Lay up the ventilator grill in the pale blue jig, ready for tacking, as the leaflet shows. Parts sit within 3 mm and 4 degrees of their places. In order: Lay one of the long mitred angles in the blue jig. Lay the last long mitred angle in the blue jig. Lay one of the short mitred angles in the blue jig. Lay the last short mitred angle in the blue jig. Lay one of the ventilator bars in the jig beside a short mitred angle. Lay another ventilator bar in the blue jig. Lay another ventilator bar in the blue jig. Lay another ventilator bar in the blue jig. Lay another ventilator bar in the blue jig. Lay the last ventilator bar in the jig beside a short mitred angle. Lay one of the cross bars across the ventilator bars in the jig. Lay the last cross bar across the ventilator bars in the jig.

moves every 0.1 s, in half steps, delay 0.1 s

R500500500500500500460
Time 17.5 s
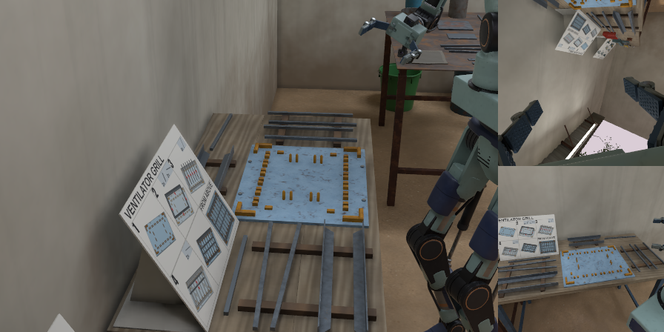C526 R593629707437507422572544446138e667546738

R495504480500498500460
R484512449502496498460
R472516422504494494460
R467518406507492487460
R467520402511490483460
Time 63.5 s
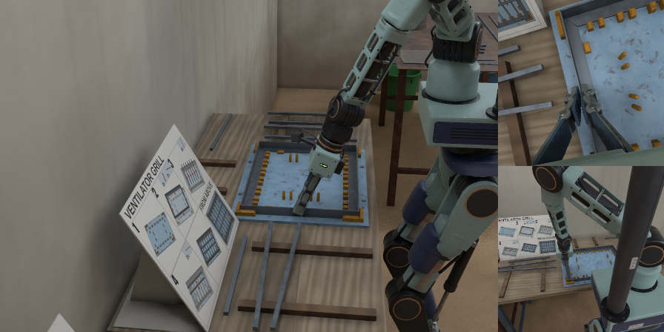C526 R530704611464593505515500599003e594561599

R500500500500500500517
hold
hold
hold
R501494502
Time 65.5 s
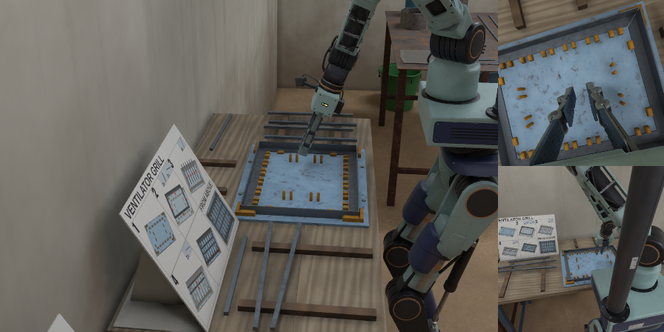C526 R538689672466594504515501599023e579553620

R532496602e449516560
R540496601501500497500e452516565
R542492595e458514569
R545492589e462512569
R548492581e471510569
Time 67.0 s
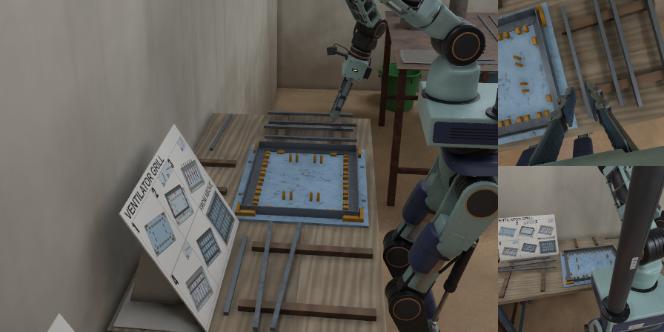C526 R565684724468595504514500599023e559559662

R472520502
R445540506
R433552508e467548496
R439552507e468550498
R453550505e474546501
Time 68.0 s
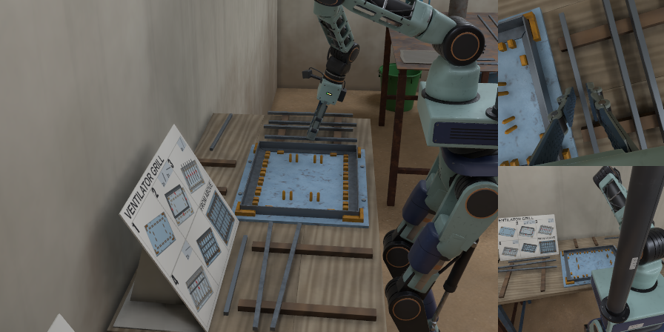C526 R548703726468595504514500599023e549577663

hold
hold
R500500500500500500477
hold
hold
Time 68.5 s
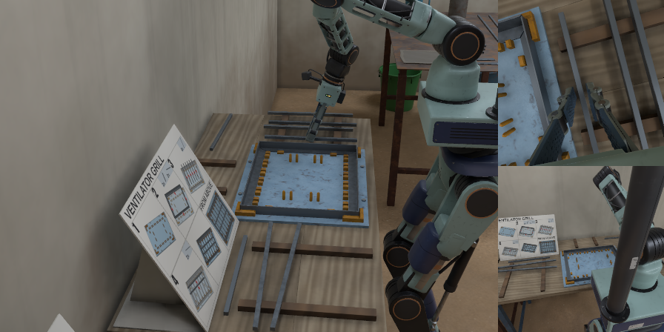C526 R547704726468595505514500599019e549577663

hold
hold
hold
R500486500
R500464500
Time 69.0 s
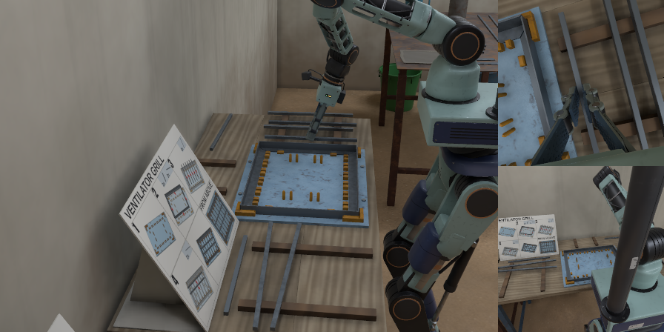C526 R547704726468595504514500599009e549577663

R497448484
R493444457499500498500e534444446
R488454435500500496500e537450429
R487476422500500496500e536462427
R487492422498500496500e531474436
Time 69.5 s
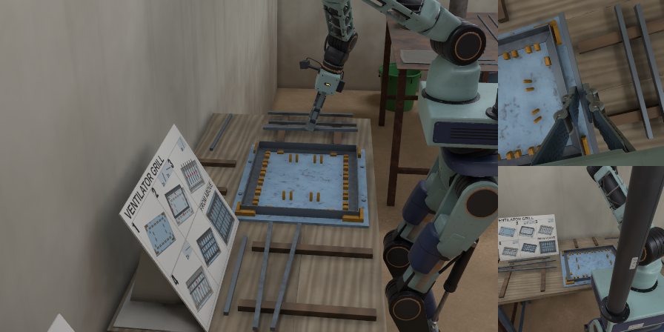C526 R545692716470595504515500599009e556565652

R488500430498500496500e526484448
R490504438498500496500e520490455
R493508448
R494514461
R496518473
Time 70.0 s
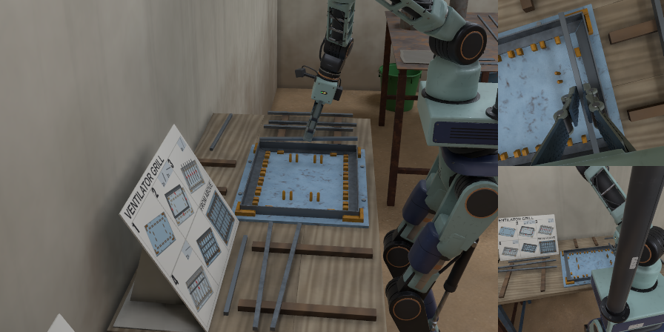C526 R542693698473596504515500599009e562561637

R498516486
R499508494
hold
hold
R500508500
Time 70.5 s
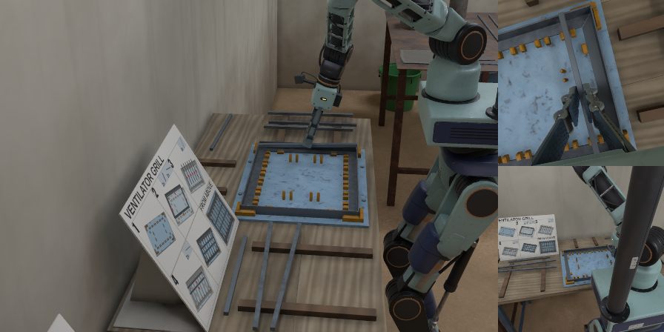C526 R542696696473596503515501599009e562563635

R498518501
R496520500
R494516501
R496514502e489522496
R500516500500500504500
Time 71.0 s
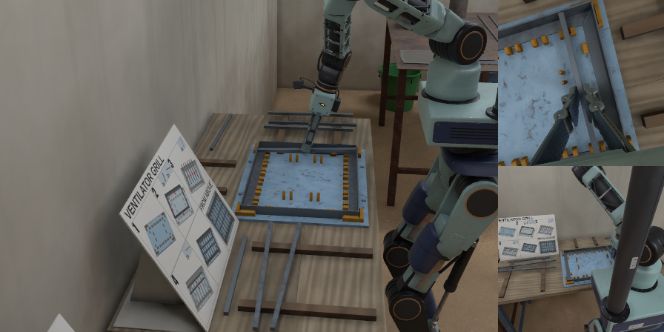C526 R541700696473596503515501599009e559567636

R502514499501500506500
R504512500501500506500
R503512501
R502512499501500502500
hold
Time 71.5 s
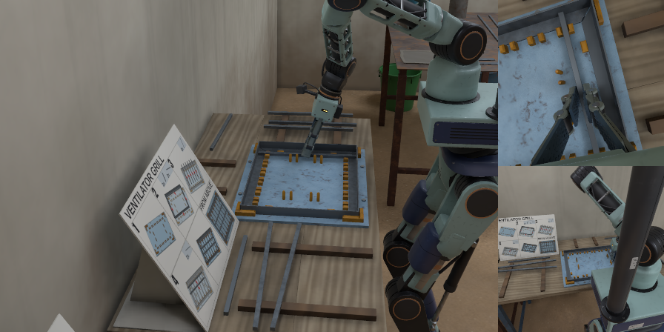C526 R541704696469595504515501599009e556573635

R502500499
hold
hold
R500500500500500500513
hold
hold
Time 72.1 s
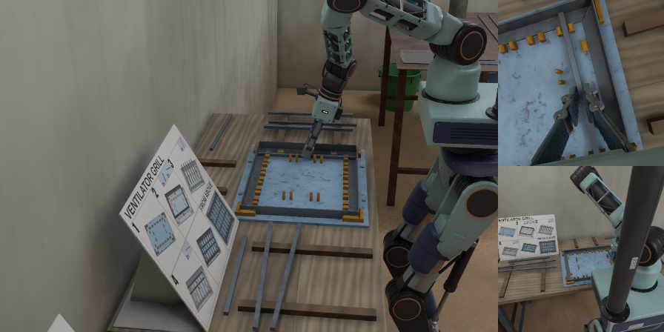C526 R541705696469595504515501599013e555574635

hold
hold
hold
R501484502
R501456502
R507436514e535438512
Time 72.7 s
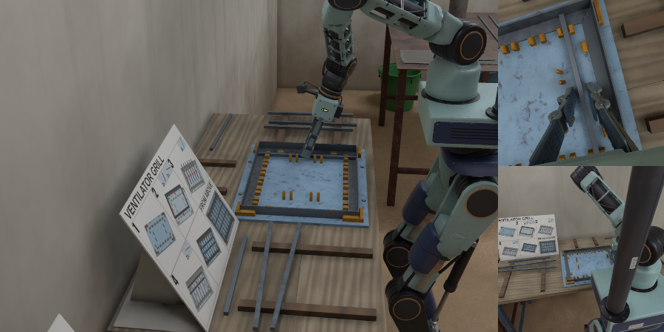C526 R541702696469595504515501599023e556572635

R519430540e531440527
R530442561e515458546
R537464577e495482563
R542480586e480502574
R542488591501500502500e476510580
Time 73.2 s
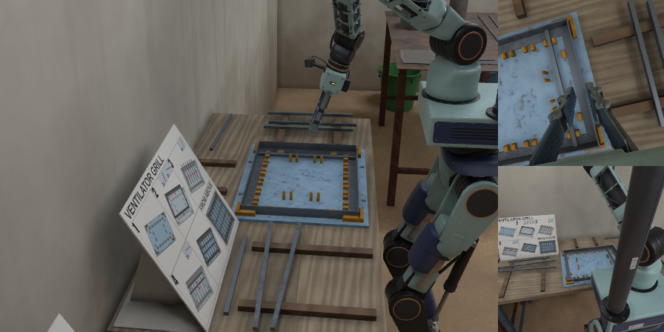C526 R549688710468595504515501599023e561559644

R540490587e481514580
R539492581e485514576
R535492572e490512567
R531494565e494512561
R528494558e497512553
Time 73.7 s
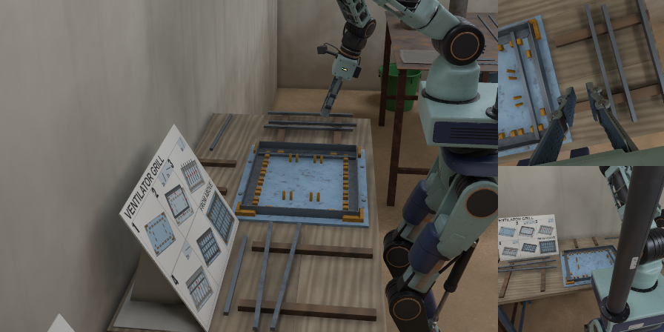C526 R559685732467594504514501599023e557562665

R523494549e498510543
R518496538e501508535
R516498532e500508529
R510498522
hold
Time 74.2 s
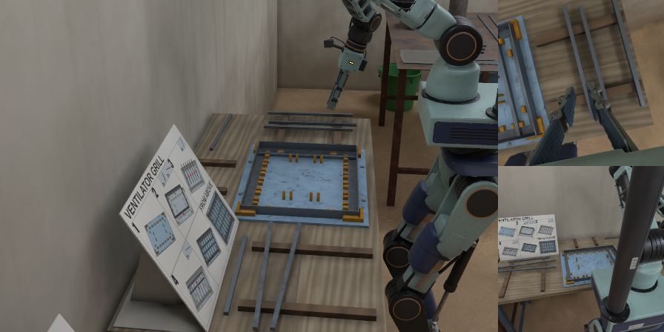C526 R565684744467594505514500599023e557565677

hold
hold
hold
R478516504
R456532506
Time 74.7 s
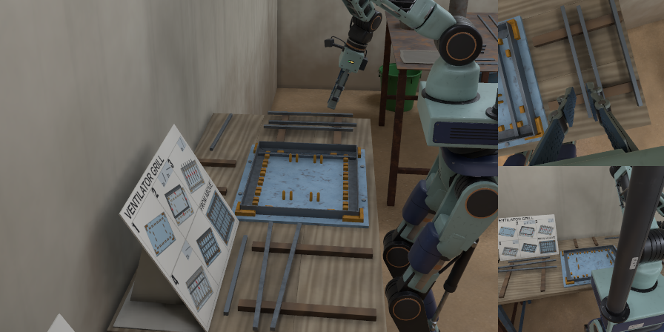C526 R565684744467594505515500599023e557565678

R445540506
R447540505
R453540505e479538499
R460542504e480538501
R472540502e487532504
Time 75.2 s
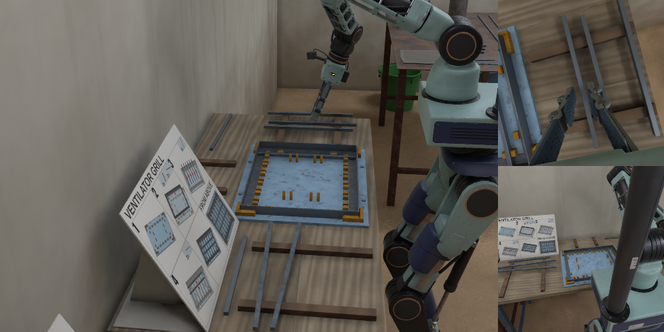C526 R552694746468594504515500599023e552574678

R481536502e490530507
R487530502e492524506
R492524502e495516507
R496514502e495510504
Re498506501
